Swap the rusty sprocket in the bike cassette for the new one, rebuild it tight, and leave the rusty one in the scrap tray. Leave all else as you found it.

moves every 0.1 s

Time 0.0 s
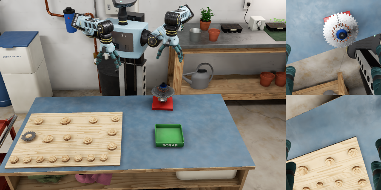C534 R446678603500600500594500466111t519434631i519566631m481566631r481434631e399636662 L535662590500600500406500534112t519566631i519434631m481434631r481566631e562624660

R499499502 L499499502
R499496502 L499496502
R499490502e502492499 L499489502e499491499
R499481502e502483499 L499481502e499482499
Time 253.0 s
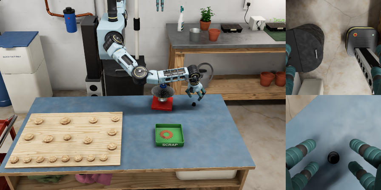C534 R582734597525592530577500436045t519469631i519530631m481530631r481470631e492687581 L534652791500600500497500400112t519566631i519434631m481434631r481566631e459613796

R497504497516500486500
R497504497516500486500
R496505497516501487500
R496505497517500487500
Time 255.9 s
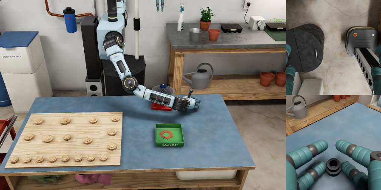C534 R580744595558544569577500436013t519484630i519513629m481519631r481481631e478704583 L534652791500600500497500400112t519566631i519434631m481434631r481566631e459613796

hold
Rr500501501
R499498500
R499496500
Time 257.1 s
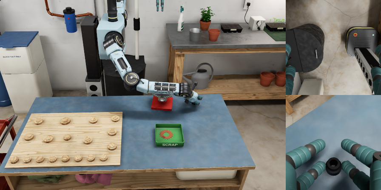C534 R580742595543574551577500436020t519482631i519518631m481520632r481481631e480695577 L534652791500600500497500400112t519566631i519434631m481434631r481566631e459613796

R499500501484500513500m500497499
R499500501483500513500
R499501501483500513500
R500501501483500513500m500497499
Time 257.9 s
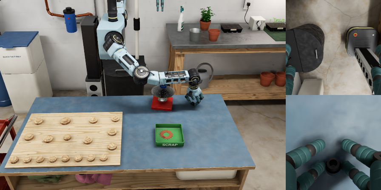C534 R580744595515597517577500436020t519482631i519518631m481519631r481481631e494688583 L534652791500600500497500400112t519566631i519434631m481434631r481566631e459613796

R499502501483500513500m500497499
R499502501483500513500
R499502500483500513500
R498502500483500514500
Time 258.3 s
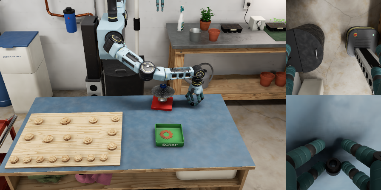C534 R579745595499600498577500436020t519482631i519518631m481519631r481481631e502686591 L534652791500600500497500400112t519566631i519434631m481434631r481566631e459613796

R498503500486500512500
R498503500491500507500
R498504500m500498498
R498505500r500504499
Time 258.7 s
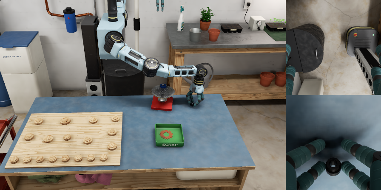C534 R579746594490599488577500436020t519482631i519518631m481519631r481481631e508684598 L534652792500600500497500400112t519566631i519434631m481434631r481566631e459613796

R498504500
Rm500497499
R499501500m500497500
hold
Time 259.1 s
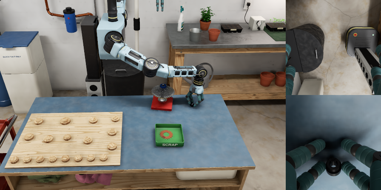C534 R579747594490599488577500436020t519482631i519518631m481519631r481481631e508684599 L534652791500600500497500400112t519566631i519434631m481434631r481566631e459613796

hold
hold
Rt500492500i500508500m500504500r500496499
Rt500491500i500510500m500505500r500495499
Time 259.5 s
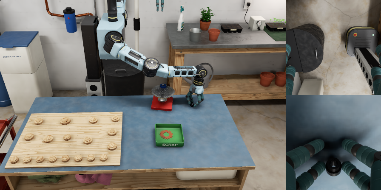C534 R579747595490599488577500436027t519478631i519521631m481521631r481480631e508684599 L534652791500600500497500400112t519566631i519434631m481434631r481566631e459613796

Rt500491500i500510500m500506500r500494499
Rt500494500i500507500r500496500
Rm500502500r500497501
Rt500499500i500501500m500499500r500500501
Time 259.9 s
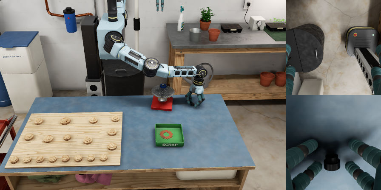C534 R579747595490599488577500436041t519471631i519529631m481525631r481475631e508684599 L534652791500600500497500400112t519566631i519434631m481434631r481566631e459613796

R498500499501500499500t500505499i500492499m500493498r500506499
R498499499506500495500t500509498i500487497m500488497r500512497
R497498498511500491500t500508499
R497496497515500488500t500499501i500503501m500506501r500494501
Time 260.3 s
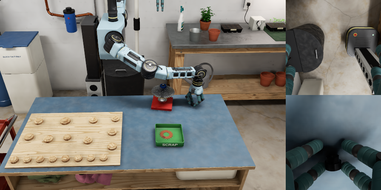C534 R579747595497600496577500436023t519479629i519518628m481518629r481481629e505685595 L535652792500600500497500400112t519566631i519434631m481434631r481566631e459613796

R496496497517500487500m500509502r500492502
R497495497517500486500m500509502r500491502
R497496497517500486500m500504501r500497501
R497496497517500486500m500501500e475505477
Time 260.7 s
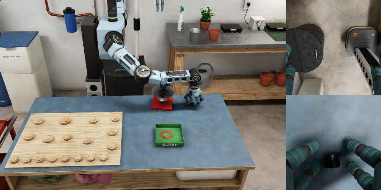C534 R579746594513598515577500436034t519475631i519525631m481527631r481473631e496689585 L534652791500600500497500400112t519566631i519434631m481434631r481566631e459613796

R497497497517500487500m500499500
R497497496517500487500
R496497497517500486500
R496497497517500486500
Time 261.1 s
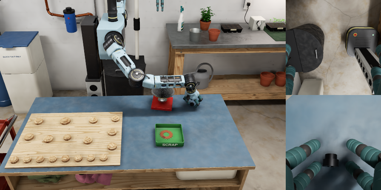C534 R578745594528590534577500436034t519475631i519525631m481526631r481474631e487690579 L534652791500600500497500400112t519566631i519434631m481434631r481566631e459613796

R496498496517500486500
R496498496517500486500
R496499496517500487500
R496499496516500487500
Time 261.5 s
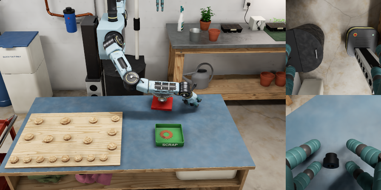C534 R577744593542576550577500436034t519475631i519525631m481526631r481474631e480693576 L534652791500600500497500400112t519566631i519434631m481434631r481566631e459613796

R497499496516500486500
R497499497517500486500
R497500497517501486500
R496500497517501486500
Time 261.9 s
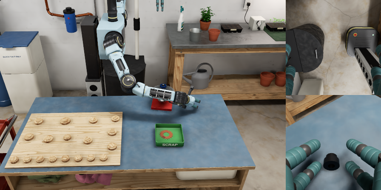C534 R577743592553557563577500436034t519475631i519525631m481526631r481474631e475698577 L534652791500600500497500400112t519566631i519434631m481434631r481566631e459613796

R496500496515501487500
R496500497510500491500
hold
hold
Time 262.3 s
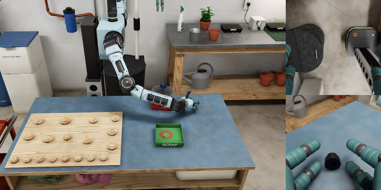C534 R576743591558544568576500435034t519475631i519525631m481526631r481474631e474702579 L534652791500600500497500400112t519566631i519434631m481434631r481566631e459613796

hold
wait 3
R500499501
hold
hold
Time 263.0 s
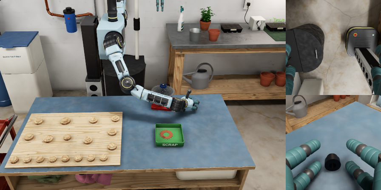C534 R577743591558544569576500436034t519475631i519525631m481526631r481474631e474702580 L534652791500600500497500400112t519566631i519434631m481434631r481566631e459613796

R499499501
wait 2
R499499500501500500500i500499500m500499500r500502500
R499500501503498499500t500502500i500496500m500496499r500505499
R500500501504496497500t500505499i500491498m500490498r500510498
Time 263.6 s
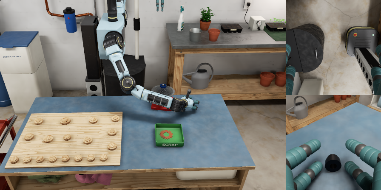C534 R577743591558542570577500436031t519476631i519523631m481524631r481477631e475702580 L534652791500600500497500400112t519566631i519434631m481434631r481566631e459613796

R500500501505495496500t500501500i500498500m500497499r500503499
R500499502506495495500i500502501m500502501r500498501
Rr500496501
R499499502502498498500
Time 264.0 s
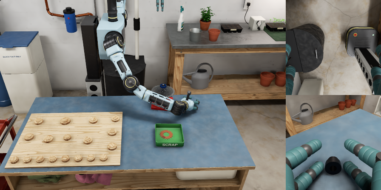C534 R577743592556535575580500440030t519477631i519523631m481523631r481477631e479702583 L534652791500600500497500400112t519566631i519434631m481434631r481566631e459613796

Ri500501500m500501500
hold
hold
R499500500
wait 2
Rt500504500i500495500m500495500r500504500
hold
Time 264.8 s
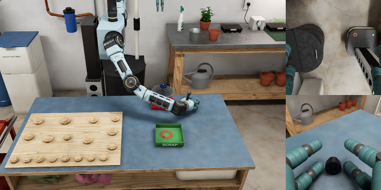C534 R577743592555535575581500441027t519478631i519521631m481521631r481478631e480702583 L534652791500600500497500400112t519566631i519434631m481434631r481566631e459613796

Rt500504500i500496500r500504500
Ri500495499m500495499r500506499
Rt500505499i500490497m500491497r500510497
Rt500500501i500501500m500499500r500501500
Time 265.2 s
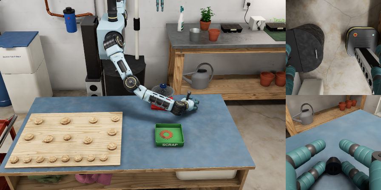C534 R577743592555535575581500441015t519483630i519514630m481518631r481482631e480702583 L534652791500600500497500400112t519566631i519434631m481434631r481566631e459613796

Rt500499501i500503501
Rm500500501
hold
Rm500499500
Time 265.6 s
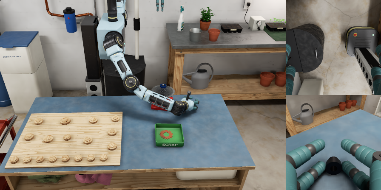C534 R577743592555535575581500441021t519481631i519518631m481520632r481481631e480702583 L534652791500600500497500400112t519566631i519434631m481434631r481566631e459613796

hold
Rm500499499
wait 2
R499497500m500498499
R499494500499500501500
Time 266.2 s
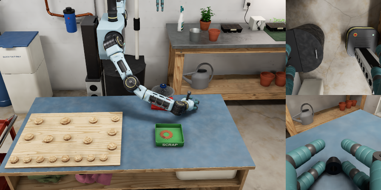C534 R577743592555535575581500441021t519481631i519518631m481519631r481481631e480702583 L534652791500600500497500400112t519566631i519434631m481434631r481566631e459613796

R499489501494500504500
R500486502488500509500
R500486503484500511500
R500489504482500512500r500501499
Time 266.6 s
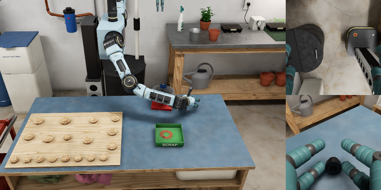C534 R577740592552548571581500441021t519481631i519518631m481519631r481481631e477699579 L534652791500600500497500400112t519566631i519434631m481434631r481566631e459613796

R500491504482500513500
R500493503482500513500r500502499e507480490
R500494503482500513500m500498500
R499494503482500513500
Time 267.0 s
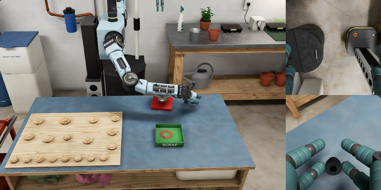C534 R577738594542569558581500441021t519481631i519518631m481519631r481481631e479693575 L534652791500600500497500400112t519566631i519434631m481434631r481566631e459613796

R499494503481500513500
R500494503481500513500
R500495503481500513500
R500495503482500513500
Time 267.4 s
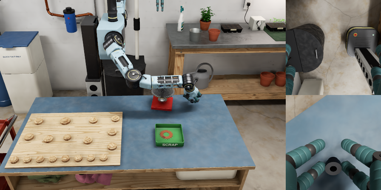C534 R577737594530586541581500441021t519481631i519518631m481519631r481481631e484689576 L534652791500600500497500400112t519566631i519434631m481434631r481566631e459613796

R500495502482500513500
R500495502482500512500r500503500
R500496502481500513500
R500496503481500513500
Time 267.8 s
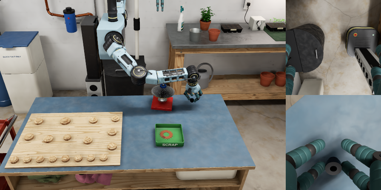C534 R577736594516596522581500441021t519481631i519518631m481519631r481481631e492686580 L534652791500600500497500400112t519566631i519434631m481434631r481566631e459613796

R499496502481500513500
R499496502482500512500
R499497501487500508500
hold
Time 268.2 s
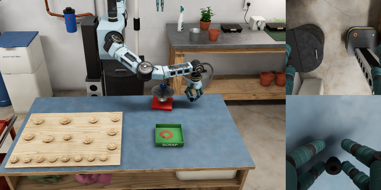C534 R577735595502600502581500441021t519481631i519518631m481519631r481481631e500683586 L534652791500600500497500400112t519566631i519434631m481434631r481566631e459613796

hold
hold
hold
hold
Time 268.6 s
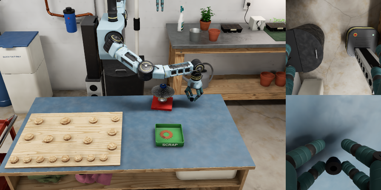C534 R577735594501600500581500441021t519481631i519518631m481519631r481481631e500683587 L534652791500600500497500400112t519566631i519434631m481434631r481566631e459613796

R495496501500498501500
R490492501500496501500
R482483502500493500500
R474476503500490500500r500503499
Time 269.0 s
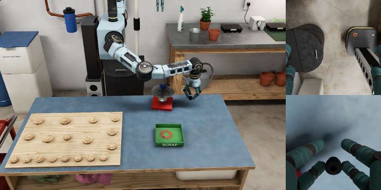C534 R574731595500600500584500445021t519481631i519518631m481519631r481481631e498682585 L535652791500600500497500400112t519566631i519434631m481434631r481566631e459613796

R467468504501487500500
R462464504501484501500
R460462504501483501500
R458462505500483501500e476483477
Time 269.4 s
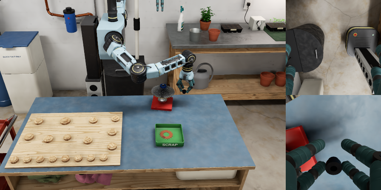C534 R561719597501600500592499461021t519481631i519518631m481519631r481481631e490680576 L534652791500600500497500400112t519566631i519434631m481434631r481566631e459613796

R456464505500483501500e474483478
R454466505500483501500r500502499
R451472505501483501500m500497499
R448479506501483501500
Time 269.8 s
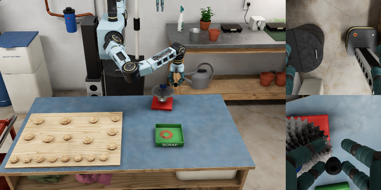C534 R546708599501600500598499481021t519481631i519518631m481519631r481481631e480674569 L534652791500600500497500400112t519566631i519434631m481434631r481566631e459613796

R448486506501483502500
R451492506500485502500
R461497505500488502500
R473499504500492501500
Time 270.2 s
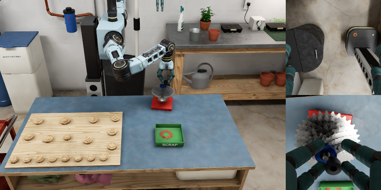C534 R531706601500600499600500497021t519481631i519518631m481519631r481481631e468668563 L534652791500600500497500400112t519566631i519434631m481434631r481566631e460613796

R484500502
R493500501501498501500
hold
Rr500503499
